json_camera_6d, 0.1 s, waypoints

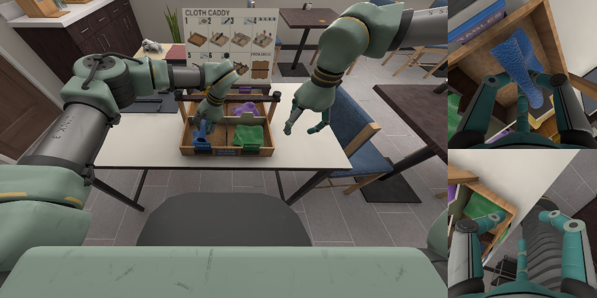R 232 -73 477, -1 58 81, 8 81 -58, 64, tips 0 -41 147, 34 20 147, -35 20 147. L -80 -78 622, -33 56 77, -95 -19 -26, 1, tips 0 13 145, 5 -3 142, -5 -3 142. Base. Head 0 54. Camera 525, 0 -58 -81
{"right": {"position": [0.232, -0.073, 0.477], "rotation": [0.997, -0.062, 0.055, 0.083, 0.811, -0.580], "gripper": 0.064, "thumb": [0.000, -0.041, 0.147], "index": [0.034, 0.020, 0.147], "middle": [-0.035, 0.020, 0.147]}, "left": {"position": [-0.080, -0.078, 0.622], "rotation": [-0.003, 0.809, -0.588, -0.945, -0.194, -0.262], "gripper": 0.001, "thumb": [0.000, 0.013, 0.145], "index": [0.005, -0.003, 0.142], "middle": [-0.005, -0.003, 0.142]}, "base": [0.000, 0.000, 0.000], "head": [0.001, 0.943]}

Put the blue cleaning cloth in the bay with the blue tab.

{"right": {"position": [0.232, -0.073, 0.477], "rotation": [0.997, -0.054, 0.046, 0.071, 0.817, -0.572], "gripper": 0.065, "thumb": [0.000, -0.040, 0.147], "index": [0.035, 0.020, 0.147], "middle": [-0.034, 0.020, 0.147]}, "left": {"position": [-0.071, -0.072, 0.631], "rotation": [-0.002, 0.807, -0.590, -0.945, -0.195, -0.263], "gripper": 0.005, "thumb": [0.000, -0.003, 0.135], "index": [-0.012, 0.007, 0.129], "middle": [0.012, 0.007, 0.129]}, "base": [0.000, 0.000, 0.000], "head": [0.002, 0.942]}
